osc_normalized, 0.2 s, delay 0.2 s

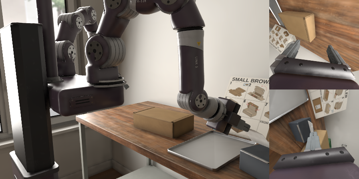R 353 -503 171, 84 -23 -49, 47 -13 87, 0. L 442 260 189, 38 -51 -77, 18 86 -48, 94. Base. Camera -330 -828 411, 61 78 -16, 78 -62 -3

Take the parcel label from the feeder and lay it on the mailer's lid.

[0.192, 0.207, -0.014, -0.004, -0.019, 0.053, 1.00, 0.005, 0.000, -0.002, 0.000, 0.000, 0.000, -0.99, 0.000, 0.000, 0.000]
